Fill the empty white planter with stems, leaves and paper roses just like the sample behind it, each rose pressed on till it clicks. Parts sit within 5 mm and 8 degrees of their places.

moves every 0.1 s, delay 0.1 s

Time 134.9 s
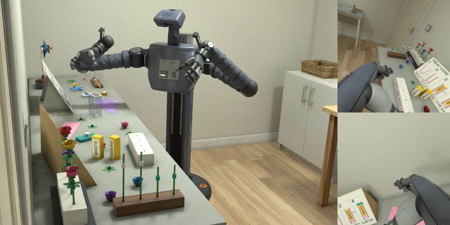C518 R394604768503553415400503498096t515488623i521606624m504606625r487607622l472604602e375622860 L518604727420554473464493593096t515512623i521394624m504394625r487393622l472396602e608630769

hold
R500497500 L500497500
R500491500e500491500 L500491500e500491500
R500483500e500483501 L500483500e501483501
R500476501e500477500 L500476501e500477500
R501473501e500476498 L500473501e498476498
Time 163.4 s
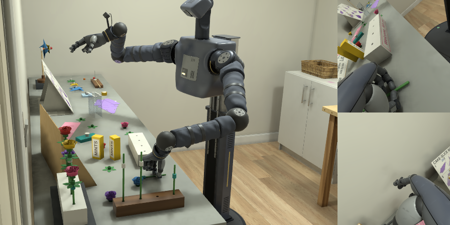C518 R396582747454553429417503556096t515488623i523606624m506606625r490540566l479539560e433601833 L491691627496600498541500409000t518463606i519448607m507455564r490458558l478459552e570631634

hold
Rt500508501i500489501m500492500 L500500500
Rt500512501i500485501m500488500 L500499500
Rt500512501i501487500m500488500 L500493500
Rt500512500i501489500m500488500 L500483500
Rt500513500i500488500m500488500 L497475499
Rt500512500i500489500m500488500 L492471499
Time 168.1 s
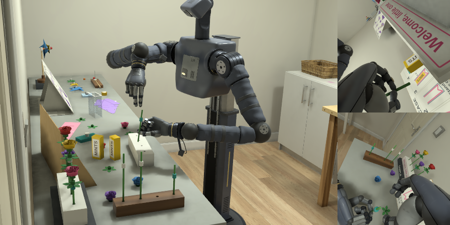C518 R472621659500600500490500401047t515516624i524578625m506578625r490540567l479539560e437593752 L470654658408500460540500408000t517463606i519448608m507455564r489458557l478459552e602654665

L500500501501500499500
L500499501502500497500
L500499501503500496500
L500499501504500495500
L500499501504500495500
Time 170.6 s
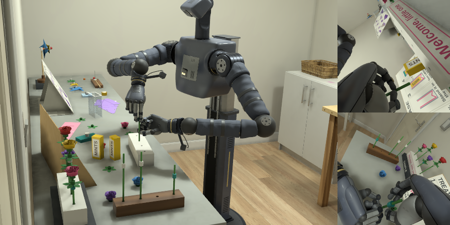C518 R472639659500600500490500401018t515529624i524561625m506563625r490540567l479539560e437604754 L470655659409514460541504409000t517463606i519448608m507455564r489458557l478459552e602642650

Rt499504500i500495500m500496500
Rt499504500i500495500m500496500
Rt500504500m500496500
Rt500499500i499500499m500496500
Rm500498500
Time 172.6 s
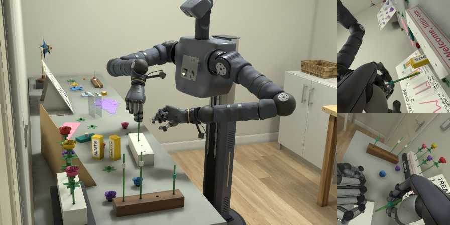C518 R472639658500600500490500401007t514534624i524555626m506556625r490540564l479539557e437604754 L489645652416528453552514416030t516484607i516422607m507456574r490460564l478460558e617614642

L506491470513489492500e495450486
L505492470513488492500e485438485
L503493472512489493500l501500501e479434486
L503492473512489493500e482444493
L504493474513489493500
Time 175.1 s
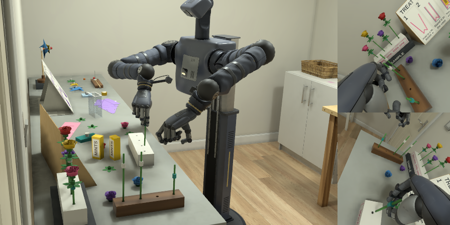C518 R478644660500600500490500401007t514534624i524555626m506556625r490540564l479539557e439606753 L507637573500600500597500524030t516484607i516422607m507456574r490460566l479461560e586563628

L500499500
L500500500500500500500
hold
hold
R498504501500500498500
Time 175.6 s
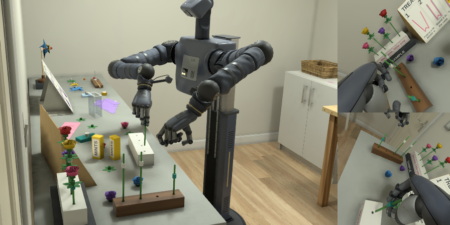C518 R478644660500600500490500401007t514534624i524555626m506556625r490540564l479539557e439606753 L507637573500600500597500524030t516484607i516422607m507456574r490460566l479461560e586564628

R497508501499500497500 L500499501
R497511501
R498510500500500498500
R499509500
R500507500
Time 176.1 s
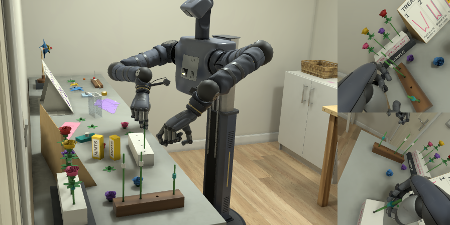C518 R478648660504600500490500401007t514534624i524555626m506556625r490540564l479539557e438610755 L507636573500600500597500524030t516484607i516422607m507456574r490460566l479461560e586563628

R500506500
R500505500
R500504500
R500503500
R500502500
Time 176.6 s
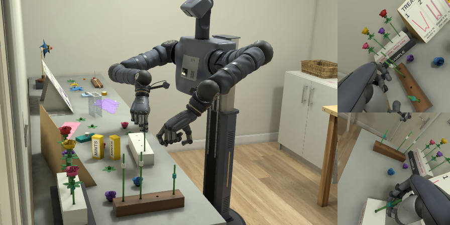C518 R477651660504600500490500401007t514534624i524555626m506556625r490540564l479539557e439611755 L507636573500600500597500524030t516484607i516422607m507456574r490460566l479461560e586563628

hold
hold
hold
R500506501
R500512501
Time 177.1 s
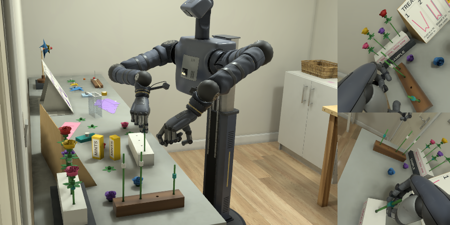C518 R477652660504600500490500401007t514534624i524555626m506556625r490540564l479539557e439611755 L507637573500600500597500524030t516484607i516422607m507456574r490460566l479461560e586563628

R500516501
R500515501
R500512501
R500508500
R500504500
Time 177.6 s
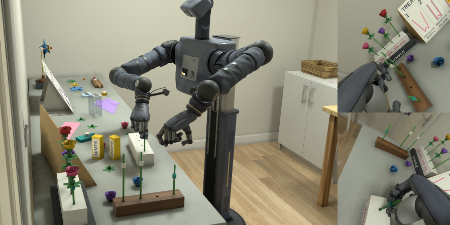C518 R477659660504600500490500401007t514534624i524555626m506556625r490540564l479539557e440616756 L507637573500600500597500524030t516484607i516422607m507456574r490460566l479461560e586563628

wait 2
Lt501501501i500499502m500500501
Lt502505508i500493510m499499512
Lt503513515i502483516m498486535
Lt499522514i505477513m499463546
Lt498522508i507483506m501443536
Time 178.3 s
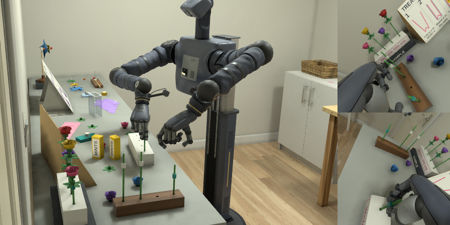C518 R478660660504600500490500401007t514534624i524555626m506556625r490540564l479539557e440616756 L507637573500600500597500524041t518489615i516413619m506455590r490460566l479461560e586563628

Lt499514502i506492501m502454516
Lt499505500i503497500m501472502
Lt499502499
hold
hold
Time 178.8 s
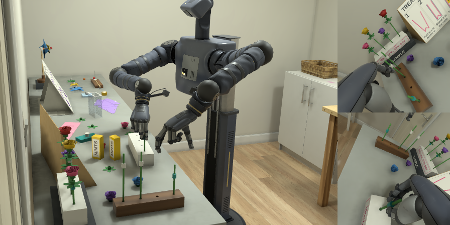C518 R478660660504600500490500401007t514534624i524555626m506556625r490540564l479539557e440616756 L507637573500600500597500524096t515511623i523394624m506394625r490460566l479461560e586563628

Lt500501500
L502499499
L505497497499499500500
L509495495499498500500
L513493494499497500500
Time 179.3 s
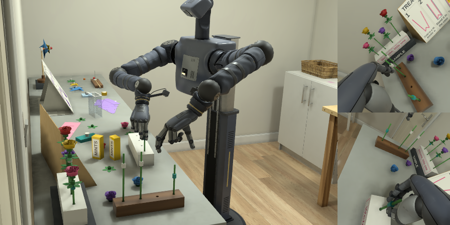C518 R477660660504600500490500401007t514534624i524555626m506556625r490540564l479539557e440616756 L509636572500600499597500525096t515512623i523394624m506394625r490460566l479461560e587563628

L516491492499497500500
L519490490499497500500
L522490489499496500500
L526491489499495500500
L528491489499495500500
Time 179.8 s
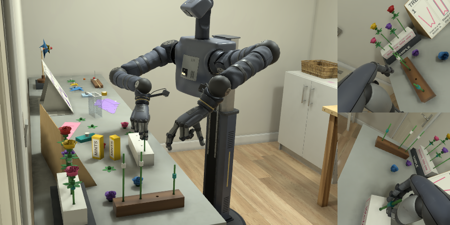C518 R478660660504600500490500401007t514534624i524555626m506556625r490540564l479539557e440616756 L519631567500600497595501532096t515512623i523394624m506394625r490460566l479461560e596564630

L529492490499495500500
L529494491500494500500
L529496492501494501500
L529499494501495501500
L527502496501495501500
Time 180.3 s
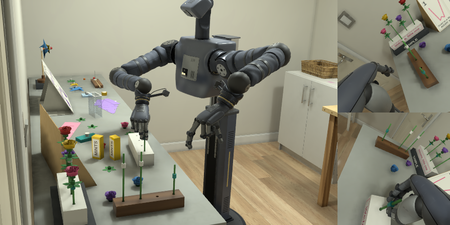C518 R478660660504600500490500401007t514534624i524555626m506556625r490540564l479539557e440616756 L535628563499600497591502541096t515512623i523394624m506394625r490460566l479461560e607568634

L523505498502495500500
L519508500503496500500e514515504
L515510501504497501500e512520502
L509512503504497502500e510522501
L504513504503498501500e507523500
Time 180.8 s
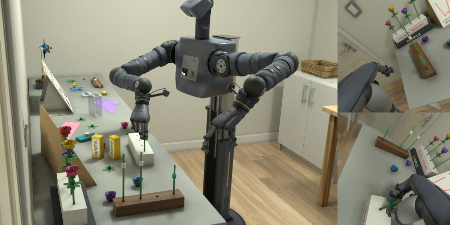C518 R478660660504600500490500401007t514534624i524555626m506556625r490540564l479539557e440616756 L545632563496600502588502548096t515512623i523394624m506394625r490460566l479461560e614577636

L498513506503499501500e503524498
L493513507503500501500e500523497
L487511507503501501500e496521496
L482509508503502500500e492522495
Re500499500 L479506508502503500500e489519494
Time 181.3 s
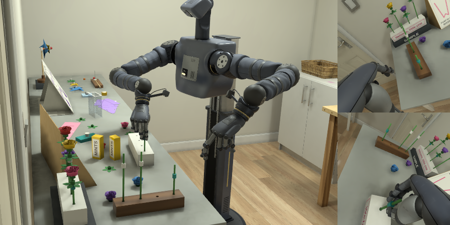C518 R478660660504600500490500401007t514534624i524555626m506556625r490540564l479539557e440616756 L542638566494600508587501549096t515512623i523394624m506394625r490460566l479461560e614589635

L476504508501504500500e488517494
L473500507500504500500e486512493
L473499508500504500500e484511493
L472494507499504500500e483509493
L473493507498504499500e483505493
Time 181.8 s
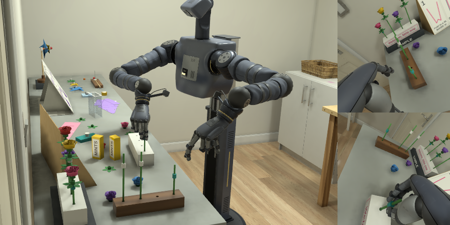C518 R478660660504600500490500401007t514534624i524555626m506556625r490540564l479539557e440616756 L528639570495599509591501542096t515512623i523394624m506394625r490460566l479461560e606596631

L474490506497503499500e484503494
L475489506497503499500e484501494
L477488506497503499500e485500495
L480488504497503499500e485499495
L483489504497503499500e488496496
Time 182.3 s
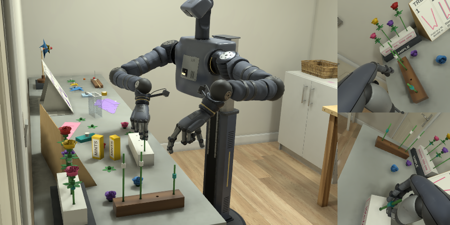C518 R478660660504600500490500401007t514534624i524555626m506556625r490540564l479539557e440616756 L516635572498600505593500537096t515512623i523394624m506394625r490460566l479461560e599597628

L486490503497502499500e490497497
L488491503498502499500e490497497
L491492503
L493494502499501500500
L496497501
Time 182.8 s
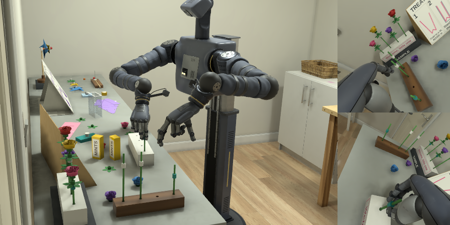C518 R478660660504600500490500401007t514534624i524555626m506556625r490540564l479539557e440616756 L508629573500600501594500533096t515512623i523394624m506394625r490460566l479461560e593595626

L499499500499500500500
hold
hold
hold
R500499500t501502500i500499500 L500507501t500493501i500507501m500508500
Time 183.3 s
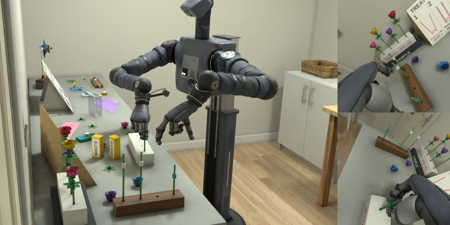C518 R478660660504600500490500401007t514534624i524555626m506556625r490540564l479539557e440616756 L507629573500600500594500533096t515512623i523394624m506394625r490460566l479461560e593595626

R500496500t500501500i500499500m500499500 L500516501t500489501i500512501m500512500
R500487500t500499500i500501500m500502500 L500526501t500488501i500513501m500512500
R500478500t500497500i500503500m500503500 L500530500t500488500i501512500m500512500
R500468501499500501500t500496500i500504500m500505500e494480498 L500526500t500488500i500512500m500512500
R497463503498500501500t500493500i500510500m500508500r500500501l500500501 L500518501t500487500i500511500m500512500
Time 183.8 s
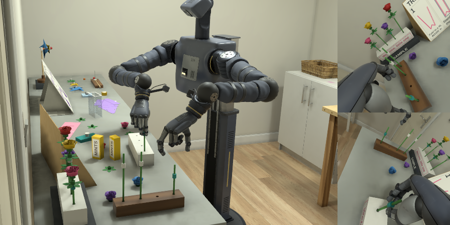C518 R478651660504600499490499401013t514531625i524558626m506559625r490540564l479539557e438611755 L507641573500600500594500533067t515494624i524413626m506413625r490460566l479461560e594598626

R488467508496501501500t501487500i500516500m500514501 L500509501t500497500i500500499m500501500
R478476515494502502500t501490500r500500502l500500502 Lt500493500i500502500m500502500r500500498l500500499
R467486524490503504500m500508500 L500500501t500497500i500504500m500505500r501500500l500501500
R460494531487504505500 Lt500496500m500505500
R459500535486504507500 Lt500499500i500501500m500501500r500500501l500500501
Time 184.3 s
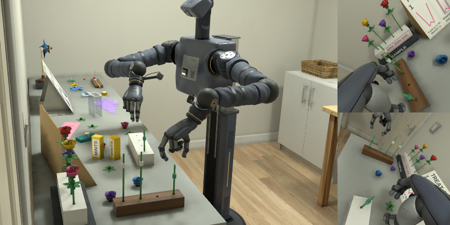C518 R464640668498599484486484402040t515519625i524574626m506574625r490540566l479539559e430609771 L508644573500600500594500533050t515486624i523421625m506421625r491460566l479461559e594599627

R461503536485505508500 Lt500494500i500502500m500502500r499500498l500499499
R464507537485505509500 Lt500499500i500501500r499500500l501500500
R466509537486505510500e504517561 Lt500495499i500504499m500504499r500500498l501500499
R467510539487506511500e509516559 Lt500502500i500501500m501500500r500500501l500500501
R468512540488507511500e515517557 Lm500499500
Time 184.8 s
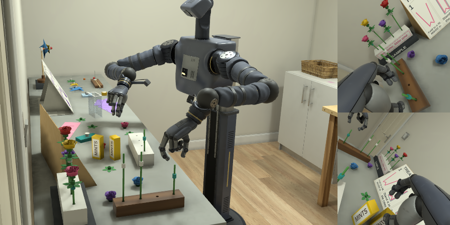C518 R442643686480589459482455412040t515519625i524574626m506574625r490540566l479539559e429618804 L507644573500600500594500533043t515481624i523424625m506424625r490460565l479461559e594599627

R470514542489508511500e519516555
R471514543491508511500 Li500499500
R472514543496508509500
R472514543500508506500
R473515543505508501500
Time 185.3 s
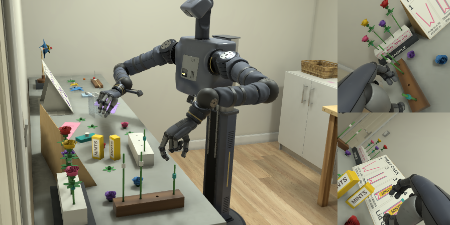C518 R425649709460578453479442422040t515519625i524574626m506574625r490540566l479539559e438622831 L507644573500600500594500533047t515484624i524422625m506422625r490460566l478461560e594599627

R474515544509508496500
R476514544511508492500
R478514545512508489500
R480515545513507488500
R481515544512506487500
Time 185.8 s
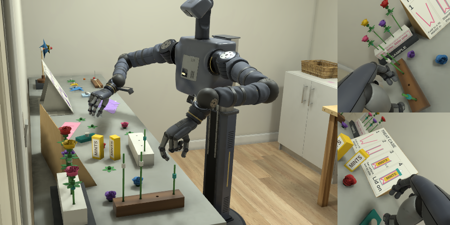C518 R412658733466591475461463416040t515519625i524574626m506574625r490540566l479539559e441609845 L507644573500600500594500533047t515484624i524422625m506422625r490460566l478461560e594599627

R483515544511506486500
R484516545510506485500
R487517546509505485500
R489518548507505486500
R491520548505505487500
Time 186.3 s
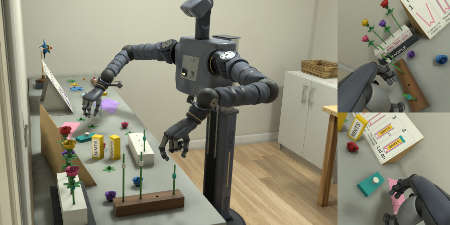C518 R404667758489599495446490416040t515519625i524574626m506574625r490540566l479539559e446599854 L507644573500600500594500533047t515484624i524422625m506422625r490460566l478461560e594599627

R493521546504504489500
R496519537502503493500
R499515525
R500509512
R500503503501500500500
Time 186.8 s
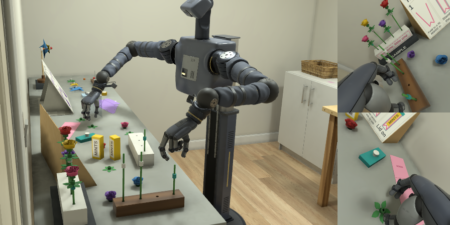C518 R401676775500600499442499419040t515519625i524574626m506574625r490540566l479539559e451595859 L507644573500600500594500533047t515484624i524422625m506422625r490460566l478461560e594599627

R500500500
hold
L500501500t500496500i500504500m500504500
L500508500t500495500i500505500m500505500
L500517499t500495500i500505500m500505500
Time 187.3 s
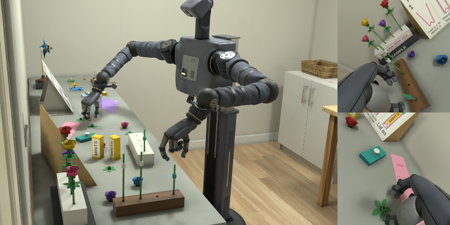C518 R401676775500600500442500419040t515519625i524574626m506574625r490540566l479539559e451595859 L507645573500600500594500533041t515481625i524425625m506425625r490460566l478461560e594599627

L500524499t500495500i500505500m500505500e499502500
L500528499t500496500i500505500m500505500
L500527499t500496500i500505500m500505500
L500524500t500496500i500505500m500505500
L500516500t500495500i500505500m500505500
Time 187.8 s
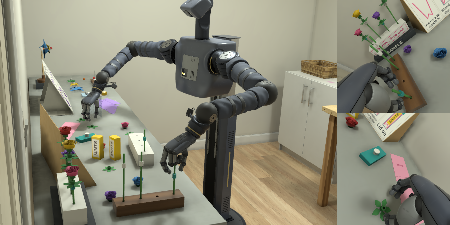C518 R401676775500600500442500419040t515519625i524574626m506574625r490540566l479539559e451595859 L507659573500600500594500533027t516475625i524433625m506433625r490460566l478461560e593602627

L501510501t499495500i500505500m500505500
L500504500t499495500i500505500m500505500
L500501500t500495500i500505500m500505500
L500500500t500495500i500505500m500505500
Lt500495500i500505500m500505500
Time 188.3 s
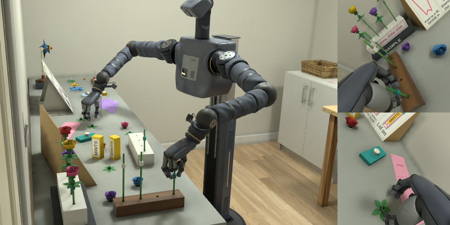C518 R401676775500600500442500419040t515519625i524574626m506574625r490540566l479539559e451595859 L507661573500600500594500533012t515467625i524441625m506441625r490460566l478461560e593603627

Lt500495500i500505500m500505500
Lt500499500i500506500m500505500
Lt500496499i500501499m500501499r500500499l501500499
Lr500500498l501500498
hold
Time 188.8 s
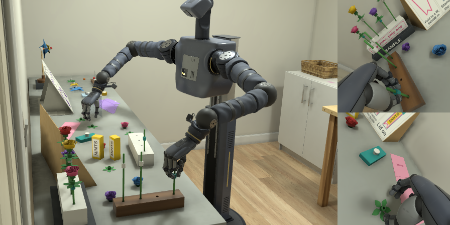C518 R401676775500600500442500419040t515519625i524574626m506574625r490540566l479539559e451595859 L507661573500600500594500533008t515466625i524443625m506443625r490460565l479461559e593603627

Lr500500498l500500498
hold
hold
L499488499
L499477498
L497471499
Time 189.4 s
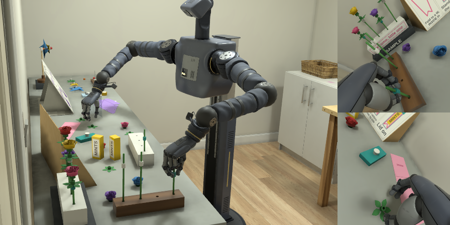C518 R401676775500600500442500419040t515519625i524574626m506574625r490540566l479539559e451595859 L507657572500600500594500533008t515465625i524443625m506443625r490460563l478461557e593602627

L494472504
L484477516500501500500
L474483527500503500500
L468488536500503500500
L467491541500503500500
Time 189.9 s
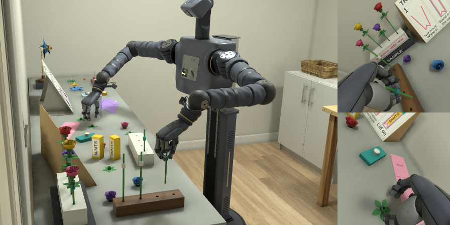C518 R401676775500600500442500419040t515519625i524574626m506574625r490540566l479539559e451595859 L497646582500600500595500531008t515465625i524443625m506443625r490460563l478461557e590600626

L468492544500504500500e488499498
L471493545500504500500
L473494547501504500500
L475496549501505500500
L477495549500505500500
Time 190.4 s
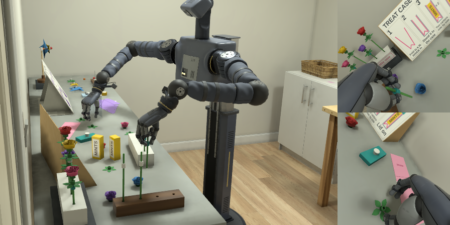C518 R401676775500600500442500419040t515519625i524574626m506574625r490540566l479539559e451595858 L480642606500600500597500523008t515465625i524443625m506443625r490460563l478461557e582601624

L480496550500505500500
L483497551501505500500
L484497552501505500500e481502500
L487497552500505500500e481501500
L489498553500505500500e479503501
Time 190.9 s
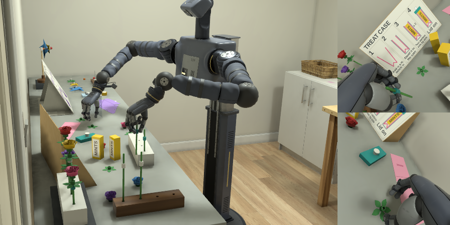C518 R401676775500600500442500419040t515519625i524574626m506574625r490540566l479539559e451595858 L470641633500600500599500514008t515465625i524443625m506443625r490460563l478461557e573603624

L492499554500505500500e478505502
L494499554500505500500e477505503
L497500554500505500500e476505504
L500500554501505500500e476505505
L502501554501504500500e475506506
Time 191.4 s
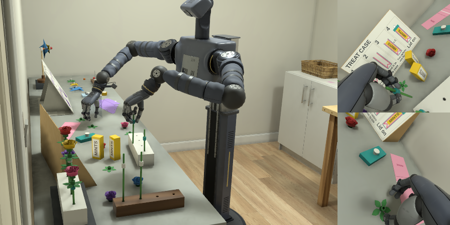C518 R401676775500600500442500419040t515519625i524574626m506574625r490540566l479539559e451595858 L466640662500600500600500505008t515465625i524443625m506443625r490460563l478461557e560606625

L504502554500504500500
L507504553500504500500
L510506550
L510507539501502500500
L508507527
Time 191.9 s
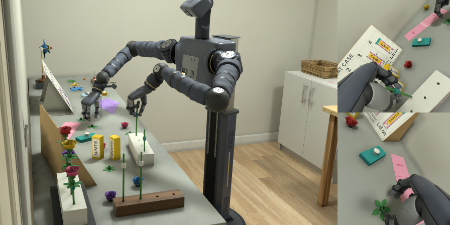C518 R401676775500600500442500419040t515519625i524574626m506574625r490540566l479539559e451595858 L468642687500600500600500500008t515465625i524443625m506443625r490460563l478461557e548609628

L504505513500501500500
L501502504
hold
hold
L501505499500500498500
L501509499501500497500
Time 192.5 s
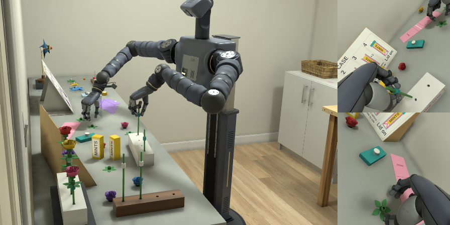C518 R401676775500600500442500419040t515519625i524574626m506574625r490540566l479539559e451595858 L470645692501600500600499499008t515465625i524443625m506443625r490460563l478461557e545612630

L501511500
L500510500500500499500
L500508500
L500507500
L501506500
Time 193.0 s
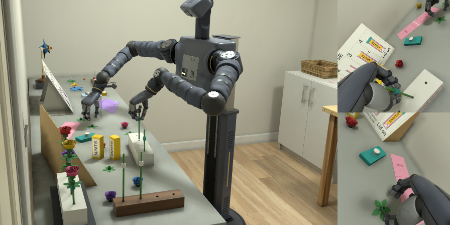C518 R401676775500600500442500419040t515519625i524574626m506574625r490540566l479539559e451595858 L470650692503600501600497499008t515465625i524443625m506443625r490460563l478461557e545614631

L501505500
L500504500
L500503499
L500502500
hold
